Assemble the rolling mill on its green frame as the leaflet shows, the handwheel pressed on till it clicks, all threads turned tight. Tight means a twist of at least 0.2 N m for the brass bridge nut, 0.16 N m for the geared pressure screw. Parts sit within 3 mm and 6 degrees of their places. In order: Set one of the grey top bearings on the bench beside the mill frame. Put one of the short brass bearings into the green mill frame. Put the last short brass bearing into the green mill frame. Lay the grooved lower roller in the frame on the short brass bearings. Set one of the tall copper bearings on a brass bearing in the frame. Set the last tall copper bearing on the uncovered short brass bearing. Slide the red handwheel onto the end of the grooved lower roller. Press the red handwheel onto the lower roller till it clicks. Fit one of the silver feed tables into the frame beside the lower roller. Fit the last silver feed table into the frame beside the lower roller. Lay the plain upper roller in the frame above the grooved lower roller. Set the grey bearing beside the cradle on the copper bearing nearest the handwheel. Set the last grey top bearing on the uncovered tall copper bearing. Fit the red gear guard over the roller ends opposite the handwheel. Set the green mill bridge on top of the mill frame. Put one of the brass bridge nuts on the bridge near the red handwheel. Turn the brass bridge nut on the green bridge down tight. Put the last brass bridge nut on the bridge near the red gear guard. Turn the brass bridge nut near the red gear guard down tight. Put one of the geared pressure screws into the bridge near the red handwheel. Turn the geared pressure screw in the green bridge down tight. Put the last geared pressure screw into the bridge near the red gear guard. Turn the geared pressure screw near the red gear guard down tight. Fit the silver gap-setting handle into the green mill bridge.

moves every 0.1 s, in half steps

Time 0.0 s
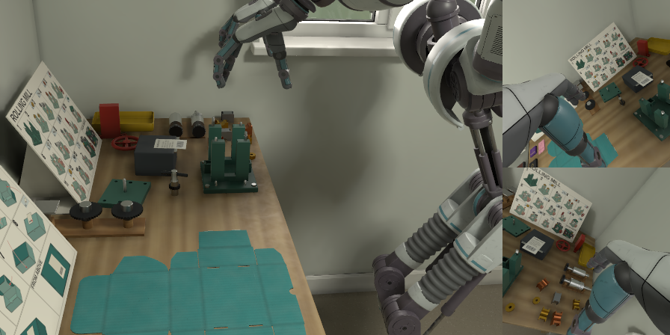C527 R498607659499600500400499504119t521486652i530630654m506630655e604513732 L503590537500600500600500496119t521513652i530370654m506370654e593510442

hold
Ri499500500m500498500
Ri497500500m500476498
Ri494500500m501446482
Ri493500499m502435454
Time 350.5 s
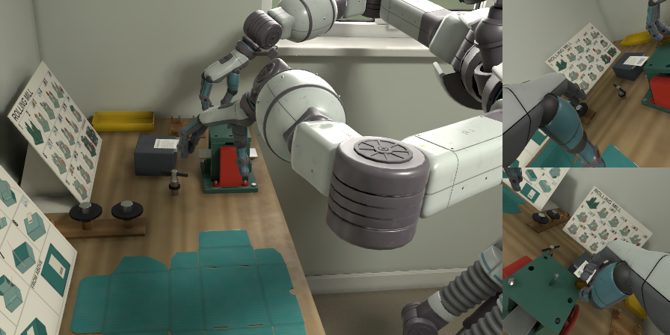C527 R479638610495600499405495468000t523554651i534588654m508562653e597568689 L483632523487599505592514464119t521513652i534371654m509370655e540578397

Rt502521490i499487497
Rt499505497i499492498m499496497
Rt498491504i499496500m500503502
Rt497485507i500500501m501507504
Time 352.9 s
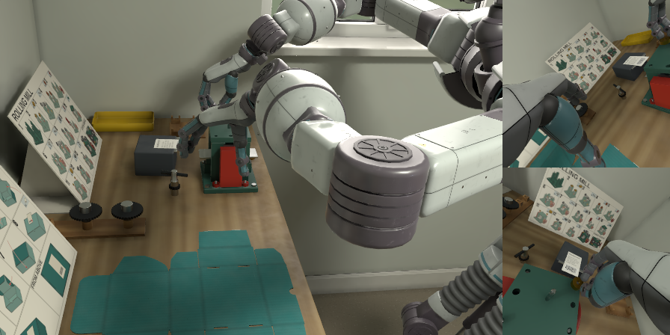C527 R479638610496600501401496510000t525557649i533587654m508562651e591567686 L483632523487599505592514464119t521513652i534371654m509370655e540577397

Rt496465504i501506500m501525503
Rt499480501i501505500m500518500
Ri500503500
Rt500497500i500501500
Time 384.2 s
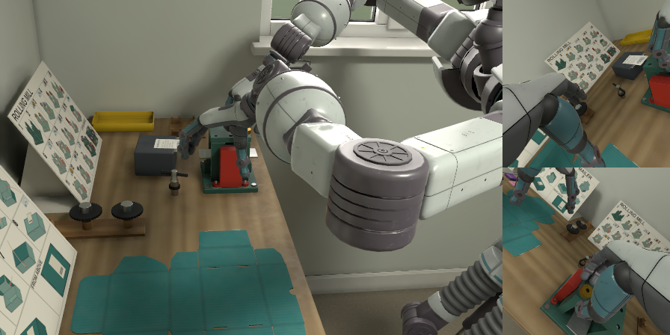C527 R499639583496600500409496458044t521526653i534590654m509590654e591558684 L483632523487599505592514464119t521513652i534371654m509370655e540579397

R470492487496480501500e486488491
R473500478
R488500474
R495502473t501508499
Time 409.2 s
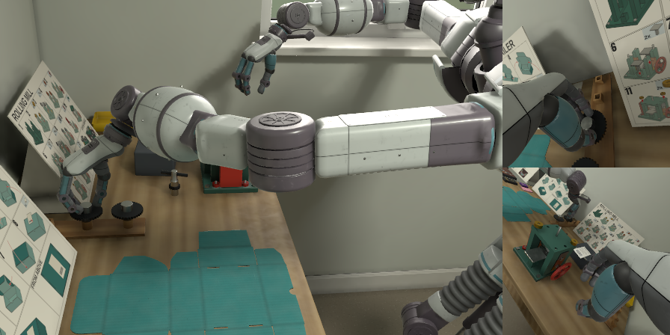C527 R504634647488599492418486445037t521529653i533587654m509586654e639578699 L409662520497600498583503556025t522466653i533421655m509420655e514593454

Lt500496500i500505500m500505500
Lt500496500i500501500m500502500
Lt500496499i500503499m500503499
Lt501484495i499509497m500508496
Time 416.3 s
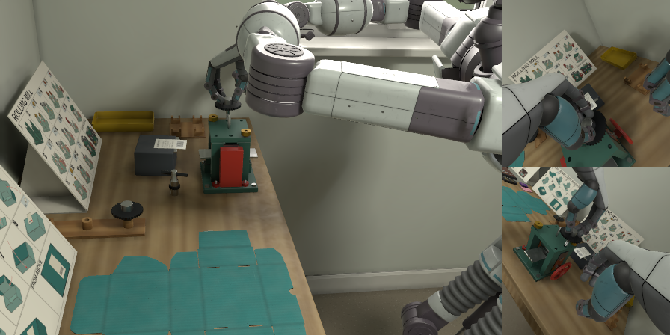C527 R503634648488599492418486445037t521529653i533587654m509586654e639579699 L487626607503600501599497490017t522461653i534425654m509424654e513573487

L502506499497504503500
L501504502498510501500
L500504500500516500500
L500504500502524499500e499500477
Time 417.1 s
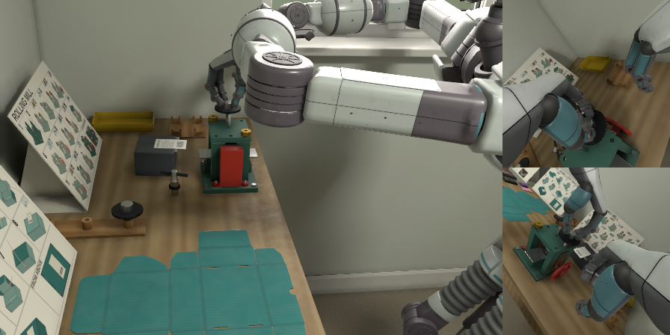C527 R503634648488599492418486445037t521529653i533587654m509586654e639578699 L487628607502600498589497455017t522461653i534424654m509424654e513575480

L501500502502542499500
L500500500502538499500e499510474
L500500500502524499500
hold
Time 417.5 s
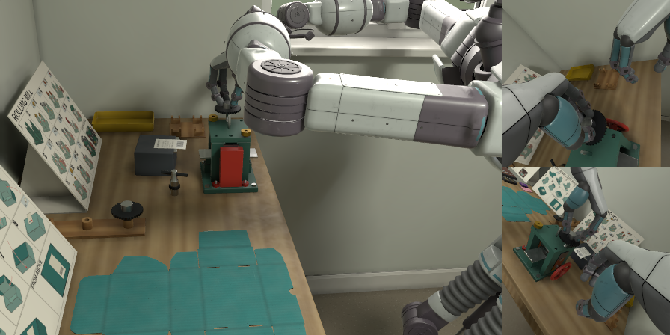C527 R503634647488599492418486445037t521529653i533587654m509586654e639578699 L487628607502600498577498436017t522461653i534424654m509424654e512577475

hold
hold
L502498499
hold
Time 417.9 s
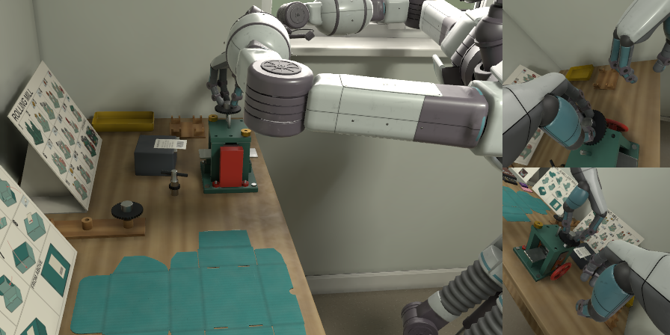C527 R503634648488599492418486445037t521529653i533587654m509586654e639578699 L487628607502600498577498436017t522461653i534424654m509424654e512577475

L502502499500506500500
L500506500500512500500
L500508500499516498500
L500508500499516498500
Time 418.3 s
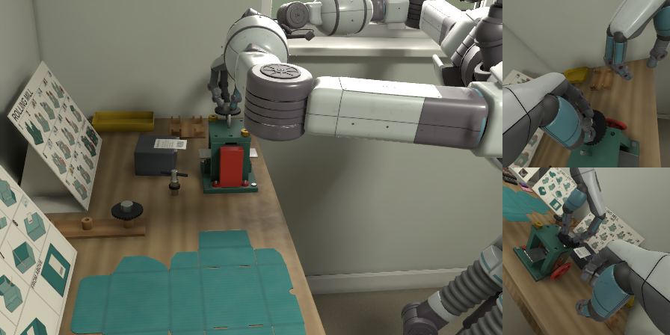C527 R503634648488599492418486445037t521529653i533587654m509586654e639578699 L487630607502600497570497429017t522462653i534425654m509424654e512579474

L500506500502514499500
L501506502502518499500
L501506502499540498500e499510490
L503506503499564498500
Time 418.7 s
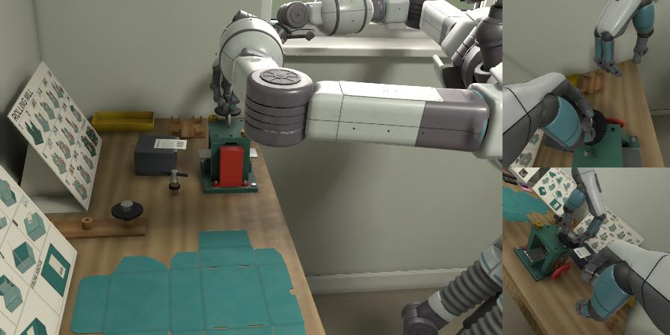C527 R504634647488599492418486445037t521529653i533587654m509586654e639578699 L487630607501600497552497414017t522462653i534425654m509424654e512581472

L504506502499574498500
L504506502499574498500
L504506502499574498500
L505506503497576497500
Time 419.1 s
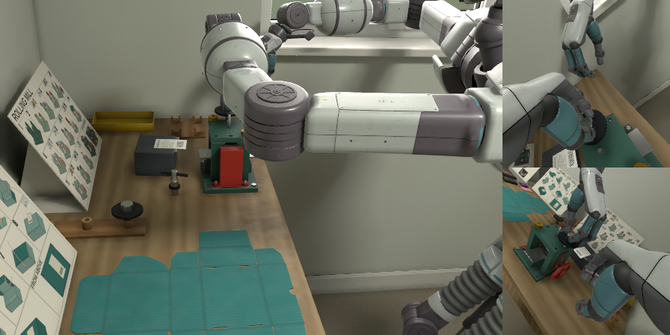C527 R503634647488599492418486445037t521529653i533587654m509586654e639579699 L487630607499600497498497400017t522462653i534425654m509424654e512588474

L505506503497576497500e504526553
L505506503497574497500
L507506502496574498500t505469488m499514494
L507506502497570500500
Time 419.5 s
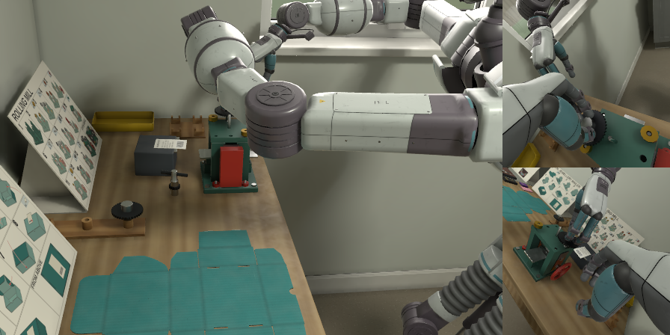C527 R503634647488599492418486445037t521529653i533587654m509586654e639578699 L487630607497600497445496416017t522462653i533426654m508425654e513593486

L507506502497544500500
L507506502496516498500
hold
hold
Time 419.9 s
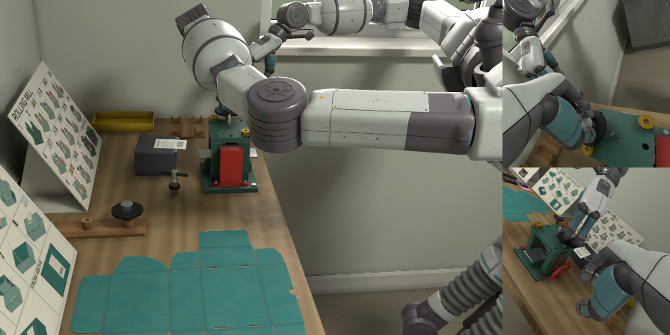C527 R503634647488599492418486445037t521529653i533587654m509586654e639578699 L487630607497600497435496424017t522463653i533426654m508425654e514593493

L506500500e500492500
L506496500
L506494500
L506492500
L507490502
hold
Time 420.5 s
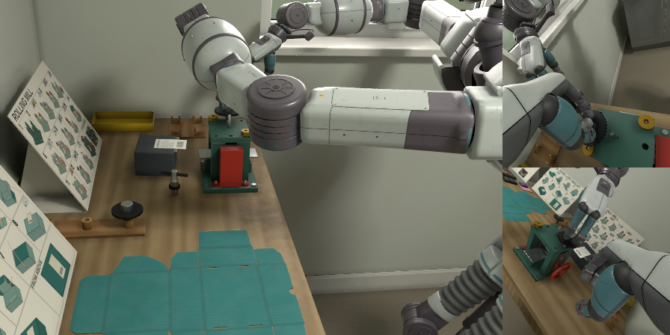C527 R503634648488599492418486445037t521529653i533587654m509586654e639578699 L487630607497600496435496424017t522463653i533426654m508425654e514592493

hold
L506492500t502483495i499508497m500506497
Lt500501500i500501500m500501500
Li500499500m500499500
L506494500
Lt500499500i500498500m500499500
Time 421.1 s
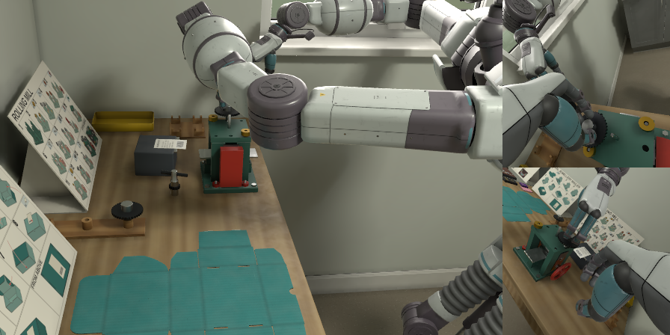C527 R504634648488599492418486445037t521529653i533587654m509586654e639578699 L488629607497600496435496424021t522466653i533425654m508424654e514591493

Lt501500500i500498500m500498500
Lt501503499i500496500m500496500
hold
Lt500503500
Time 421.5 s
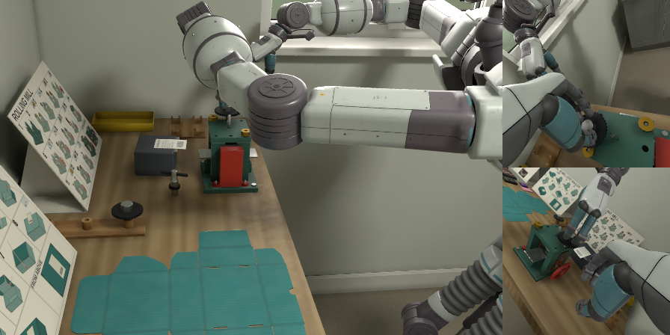C527 R503634648488599492418486445037t521529653i533587654m509586654e639578699 L488629607497600496435495424026t522468653i534421654m508421654e514591493

Lt499500500i500497500m500498500
L497502500t499502500i500494500m501494500
L494508500t499505500i500491500m501491500
L494508500500480500500i500492500m501492500
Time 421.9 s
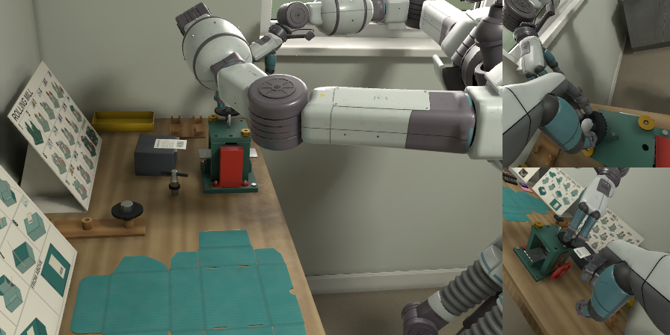C527 R504634648488599492418486445037t521529653i533587654m509586654e639578699 L487630607498600496436495423038t521472653i534413654m509413654e514592493

L496504501500442500500e491498441
L497500500501420502500
L500498497501416502500e492464422
L499500498503420500500
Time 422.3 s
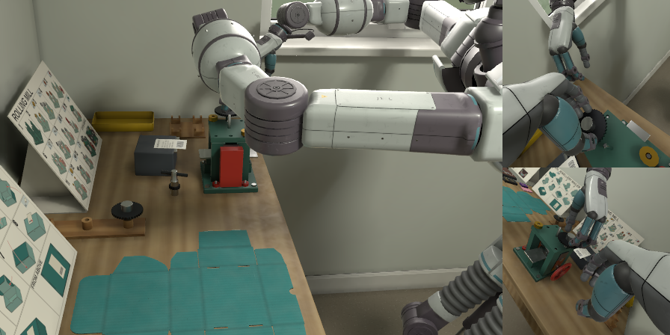C527 R503634647488599492418485445037t521529653i533587654m509586654e639579699 L486630607500600494488494401043t521474653i534410654m509410654e513588480

L498500501503424500500e499450450
L500502500503426500500
L498500501507448502500
L500502503511478504500
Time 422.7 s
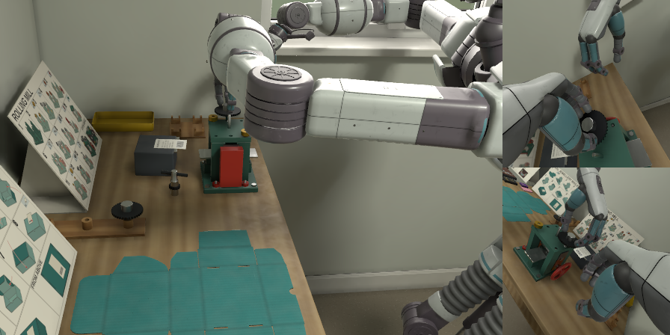C527 R504634648488599492418486445037t521529653i533587654m509586654e639578699 L486630608502600498532497405043t521474653i534410654m509410654e512579472

L500504503512496505500
L499504498512500505500
L482504500511500504500
L456504507t500501501e499508508
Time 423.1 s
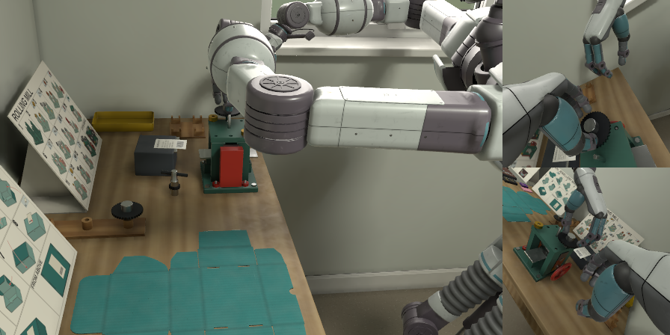C527 R504634647488599492418486445037t521529653i533587654m509586654e639578699 L484630608499600506533506406044t522474653i534410654m509410654e512582468

L450506528
L463506551
L492506560t500497500
L525506558t501495499
